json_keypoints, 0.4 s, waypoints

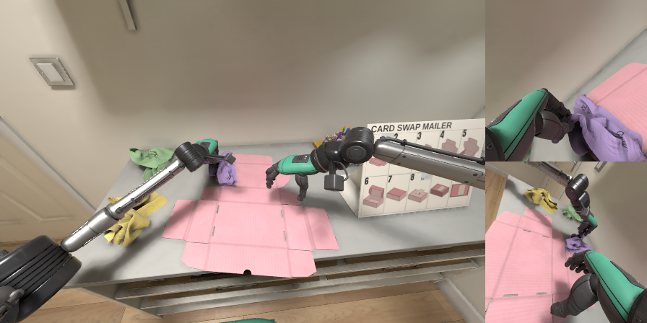R 438 -167 115, 1 0 -100, 60 80 1, 78, tips 15 0 125, 21 93 126, 4 94 126, -12 94 122, -27 95 107. L 648 45 71, 34 -6 -94, -92 18 -35, 0, tips 16 -38 125, 22 -52 126, 4 -49 125, -12 -47 122, -27 -88 110. Base. Head -6 33. Camera 150 -9 489, 75 -8 -66, -10 -99 1
{"right": {"points": [436.8, -167.4, 235.1, 408.7, -206.2, 114.7, 467.5, -128.0, 115.5], "thumb": [14.9, 0.4, 124.7], "index": [21.0, 92.8, 125.6], "middle": [3.8, 93.7, 125.9], "ring": [-12.4, 93.9, 121.9], "little": [-27.5, 94.9, 107.0]}, "left": {"points": [606.7, 52.3, 183.4, 638.6, 47.3, 67.4, 657.0, 43.6, 74.3], "thumb": [16.2, -37.8, 124.6], "index": [21.6, -52.4, 126.3], "middle": [3.8, -49.0, 125.3], "ring": [-12.3, -47.0, 121.8], "little": [-27.4, -87.9, 109.6]}, "base": [0.0, 0.0, 0.000], "head": [-0.102, 0.579]}

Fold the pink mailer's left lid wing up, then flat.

{"right": {"points": [430.3, -166.8, 233.3, 404.1, -207.1, 113.0, 458.7, -126.0, 113.7], "thumb": [14.7, 0.4, 124.7], "index": [21.2, 93.1, 125.6], "ring": [-12.4, 94.1, 121.9], "little": [-27.4, 94.8, 107.0]}, "left": {"points": [606.8, 26.9, 199.2, 635.5, 12.0, 83.3, 652.1, 3.1, 90.2], "thumb": [20.9, -79.9, 100.0], "index": [18.0, -24.5, 111.9], "middle": [5.6, -36.9, 117.9], "ring": [-12.4, -47.1, 121.9], "little": [-27.0, -88.0, 109.6]}, "head": [-0.099, 0.579]}
